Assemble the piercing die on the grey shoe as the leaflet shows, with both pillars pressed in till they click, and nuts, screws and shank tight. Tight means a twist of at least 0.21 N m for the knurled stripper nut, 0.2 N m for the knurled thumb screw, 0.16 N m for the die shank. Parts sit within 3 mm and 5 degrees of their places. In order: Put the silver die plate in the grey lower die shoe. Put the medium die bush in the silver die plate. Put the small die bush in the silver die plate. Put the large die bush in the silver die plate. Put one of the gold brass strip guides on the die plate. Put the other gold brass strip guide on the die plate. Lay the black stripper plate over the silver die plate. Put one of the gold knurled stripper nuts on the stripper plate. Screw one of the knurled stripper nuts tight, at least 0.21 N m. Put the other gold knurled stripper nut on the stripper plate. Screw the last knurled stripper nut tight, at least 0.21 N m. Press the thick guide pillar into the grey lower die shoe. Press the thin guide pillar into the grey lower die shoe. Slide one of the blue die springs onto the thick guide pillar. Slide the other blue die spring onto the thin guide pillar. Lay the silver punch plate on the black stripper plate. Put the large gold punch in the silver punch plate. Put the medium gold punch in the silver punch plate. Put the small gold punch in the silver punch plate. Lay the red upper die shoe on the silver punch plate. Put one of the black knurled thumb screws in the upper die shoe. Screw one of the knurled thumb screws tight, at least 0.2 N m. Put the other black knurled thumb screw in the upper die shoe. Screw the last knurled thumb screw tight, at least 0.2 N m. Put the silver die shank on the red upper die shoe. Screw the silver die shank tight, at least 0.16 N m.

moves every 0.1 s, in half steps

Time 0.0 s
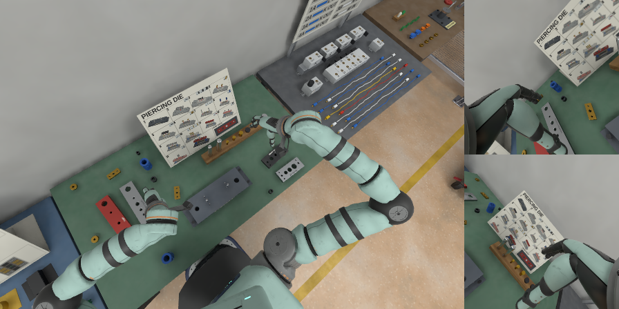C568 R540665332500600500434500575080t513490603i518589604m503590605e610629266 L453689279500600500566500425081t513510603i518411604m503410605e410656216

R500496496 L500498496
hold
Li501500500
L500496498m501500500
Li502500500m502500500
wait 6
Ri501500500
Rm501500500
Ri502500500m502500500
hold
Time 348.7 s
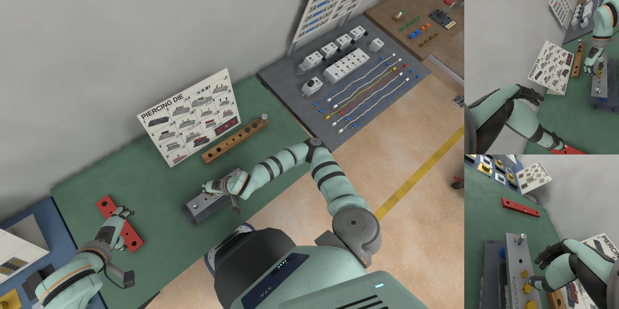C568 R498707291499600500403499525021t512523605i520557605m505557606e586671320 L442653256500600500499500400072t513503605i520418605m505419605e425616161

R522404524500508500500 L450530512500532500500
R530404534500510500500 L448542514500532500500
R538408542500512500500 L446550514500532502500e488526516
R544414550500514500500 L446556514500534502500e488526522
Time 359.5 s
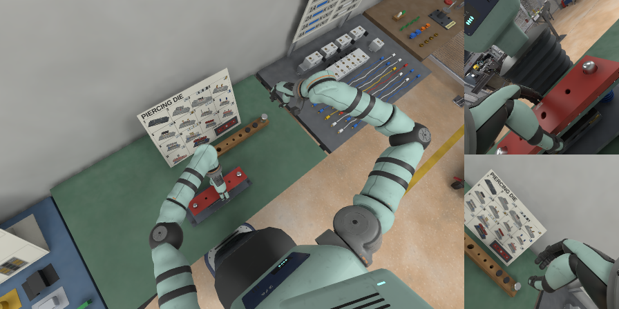C568 R554660362500600500441500581022t512522605i520557605m506557606e635626312 L503719295499600499439500579073t512503604i520418605m506418605e467662249

Lt500498500i500504500m500504500
Lt500498500m500503500
Li500501500
L500488498
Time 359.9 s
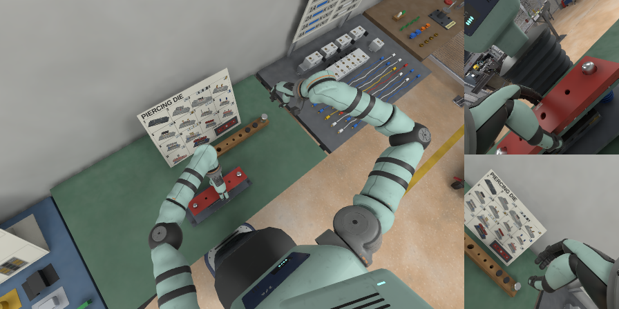C568 R554660362500600500441500581022t512522605i520557605m506557606e635626312 L503719294499600499439500579066t512500604i520422605m505421605e466662249

R498492498 L500470498
R498494502500498500500t500494500i500505500m500505500 L498444494500498500500
R498500506500496500500t500490500i500509500m500509500 L492420492500492500500
R496506508500494500500 L486408490500484500500
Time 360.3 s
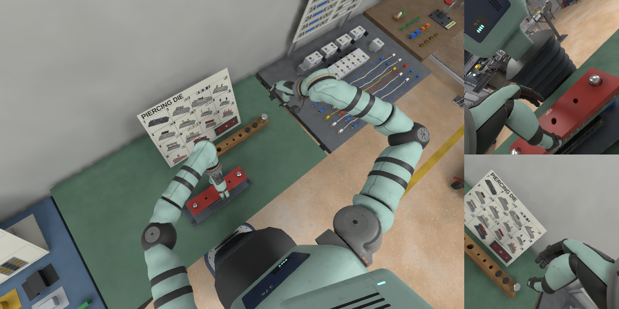C568 R554660364500600500440500580030t512518605i520561605m506561606e634627312 L502708294499600500437499578066t512500604i520421605m505421605e462656249

R496512510502492500500 L480404484500476498500
R496518512502492500500 L476412478498468498500
R496522512500492500500 L474424476498464498500
R496526514500490500500 L472434478498464500500
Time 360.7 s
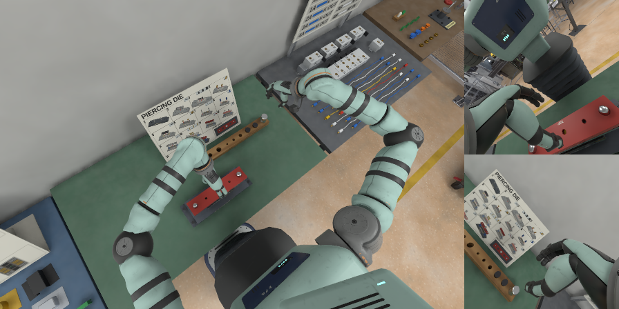C568 R553664367500600500435500576040t512513605i520566605m506566606e633630314 L498689291499600500422499562066t512500604i520421605m505421605e449646243

R496530514500490500500 L470442478498462500500
R498530514502492500500 L472450478500462498500
R498532514502492500500 L472456478500464498500
R496532512500492500500 L470458476498464500500e458472456
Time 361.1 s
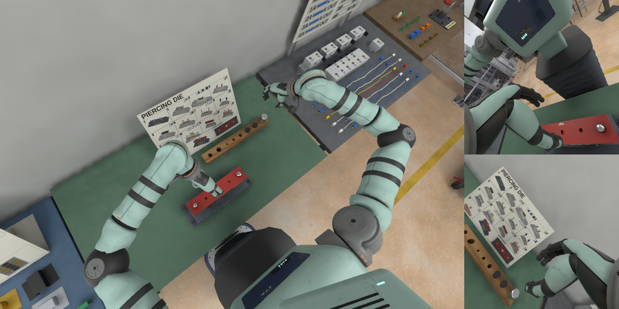C568 R553672371500600500430500571040t512513605i520566605m506566606e632634315 L492678286499600500407499538066t512500604i520421605m505421605e438641234

R496532512500492500500 L472462476498464500500
R498532510502492500500 L472464478500464498500
R496532510502494500500 L472466478500464498500
R496532510500494500500 L472468476500464500500
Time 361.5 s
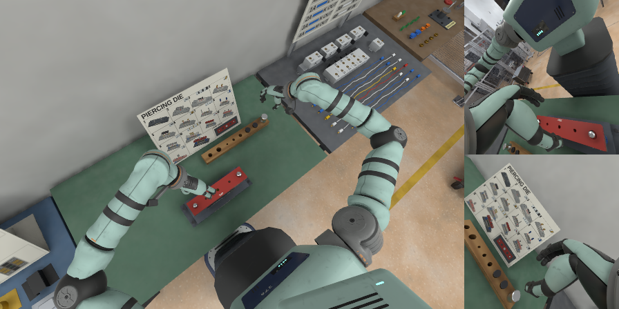C568 R552680374500600500426500567040t512513605i520566605m506566606e630639316 L486670282500600500401500511066t512500604i520421605m505421605e430636223

R498532510500494500500 L472470478500464500500
R498534508502494500500 L472472478500464498500
R498534506502494500500 L472472478500464500500
R498534506500496500500 L470474478500464500500
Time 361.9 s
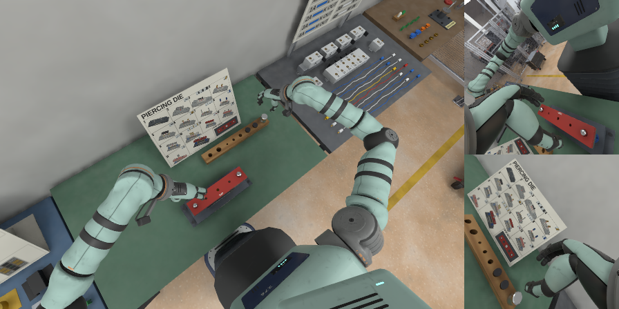C568 R552688376500600501423500563040t512513605i520566605m506566606e628644317 L479665278500600500402500482066t512500604i520421605m505421605e425631212

R498534508500496500500 L472474476500464500500
R498534506500494500500 L472476476500464500500
R498534506 L472478478500464500500
R498534506502496500500 L472478478500464498500
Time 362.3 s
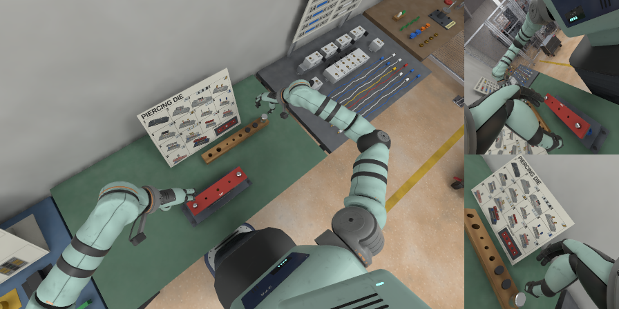C568 R551697379500600500421500561040t512513605i520566605m506566606e626649318 L473660273500600500410500456066t512500604i520421605m505421605e421627200

R498534504502496500500 L472478478500464498500
R498534504 L472480478500464500500
R498534504500498500500 L474482478500464500500
R500534504500496500500 L474482478500464500500
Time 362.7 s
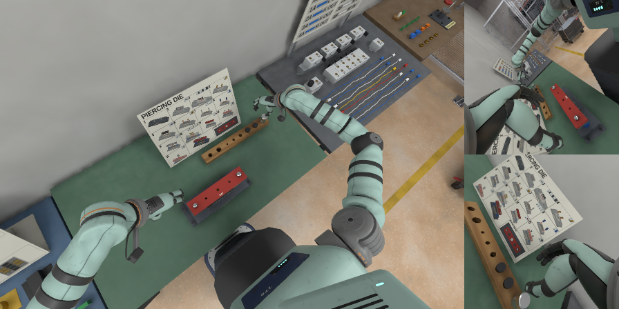C568 R551705380500600500419500559040t512513605i520566605m506566606e624654318 L467656269500600500426500433066t512500604i520421605m505421605e420623188

R500536502 L472482478500464500500
R500536502502498500500 L472484478500464500500
R498536502 L472486478500464500500
R500534500500498500500 L474486478500464500500
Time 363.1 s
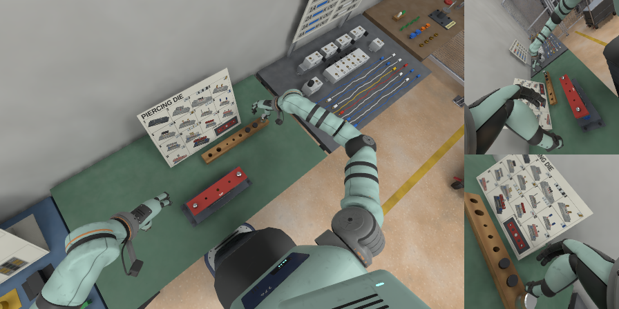C568 R550714381500600500418500557040t512513605i520566605m506566606e621659318 L461653264501600500448501415066t512500604i520421605m505421605e421619178

R500534500500498500500 L472486478500464500500
R500534500 L472488478500464500500
R498532500 L474490478498464500500
R500528500 L474492478498464500500
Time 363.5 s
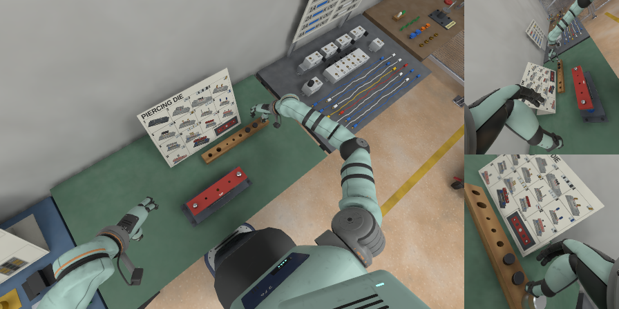C568 R550722382500600500417500556040t512513605i520566605m506566606e619664317 L455651260501600500473500404066t512500604i520421605m505421605e423615169

R500524498 L474494478500464502500
R500518498 L474496478500464502500
R502514498 L474500480500466500500
R502512498 L478506482500472500500
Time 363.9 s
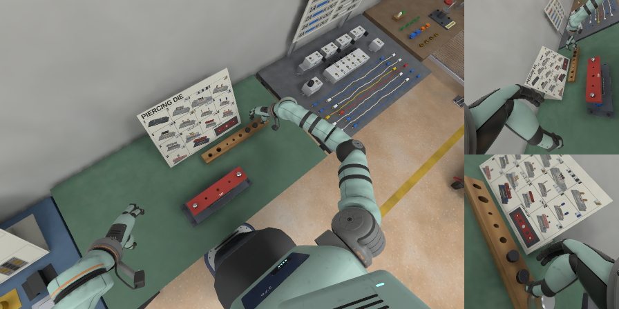C568 R550727382500600500417500556040t512513605i520566605m506566606e618667317 L449650256500600500500500400066t512500604i520421605m505421605e425614162

R500508498 L486512486500480500500
L494510492500488500500
R500498498 L498504496
hold
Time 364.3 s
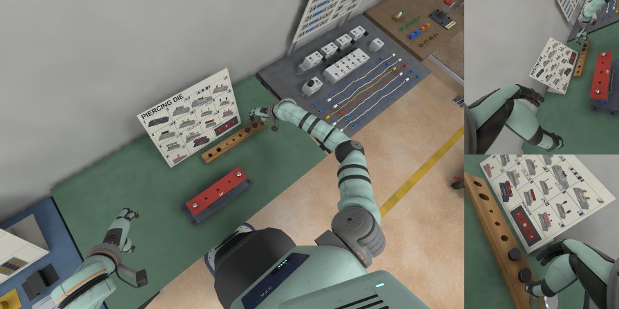C568 R550729382500600500417500556040t512513605i520566605m506566606e617667317 L447653254500600500510500401066t512500604i520421605m505421605e426614160

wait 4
L502498498
hold
hold
R500506498
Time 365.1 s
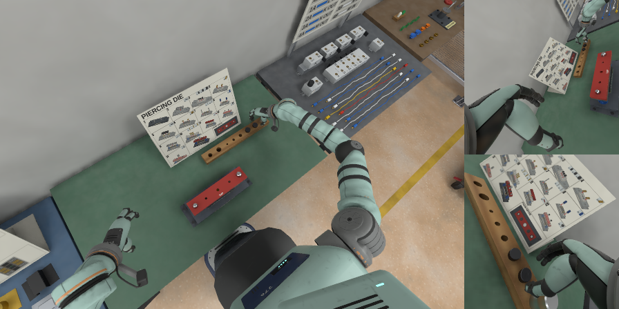C568 R550729382500600500417500556040t512513605i520566605m506566606e617667317 L447653254500600500510500401066t512500604i520421605m505421605e426614160

R498516498t500504500i500497500m500496500
R498526498i499499500m500498499
R500530498t501508499i499497500m499496499
R500526498t500501500i499500500m500499500
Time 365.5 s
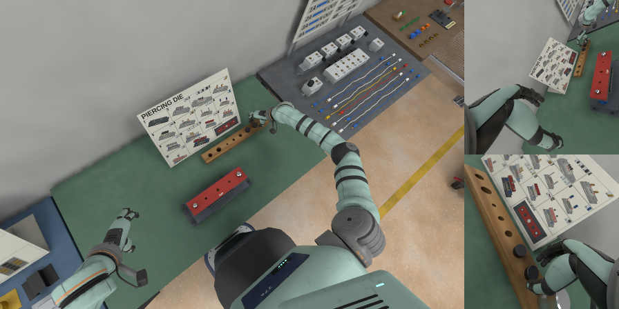C568 R550735382500600500417500556032t513518604i520564605m505563605e615671316 L447653254500600500510500401066t512500604i520421605m505421605e426614160

R502518498t500504500i500497500m500497500
Rt500498500i501499500m500500501
hold
Rt500498500m500501500
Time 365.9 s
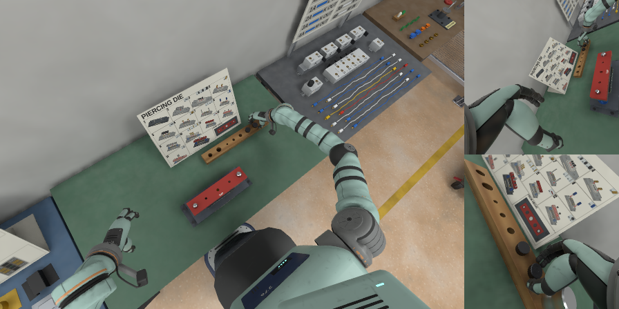C568 R550737382500600500417500556032t513517604i520562605m505562606e614672316 L447653254500600500510500401066t512500604i520421605m505421605e426614160

R500498498t500503500i500498500m500496499
Rt500505500i500495500m500494499
Rm500495500
Rt500504500i500495500m500496500
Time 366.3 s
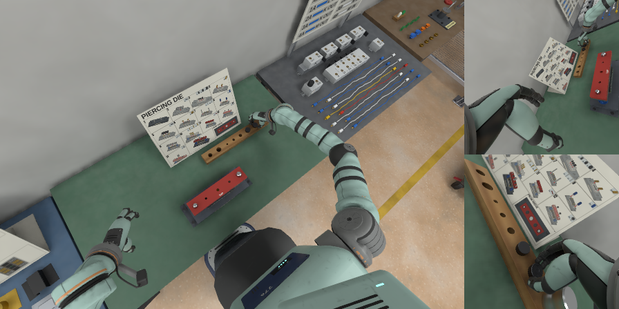C568 R550737382500600500417500556024t513521604i520558605m505557605e614672316 L447653254500600500510500401066t512500604i520421605m505421605e426614160

Rt500504500i500495500m500496500
Rt500499500i500495500m500495500
Rt500501500i499500500m500499500
Rt500506498i499499499m500498499
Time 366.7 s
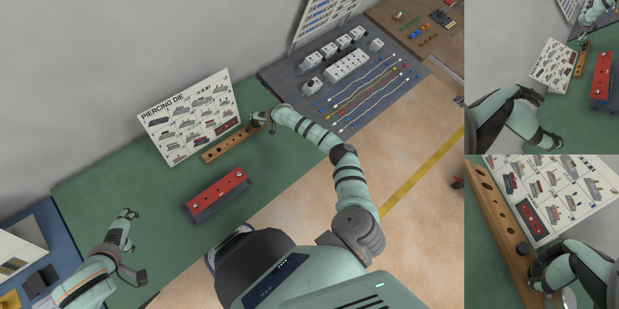C568 R550737382500600500417500556023t513520605i520555605m505555606e614672316 L447653254500600500510500401066t512500604i520421605m505421605e426614160

R502496498500498500500t501509498i499499499
Rt501509498i500497499m500497499
hold
Rt500507499
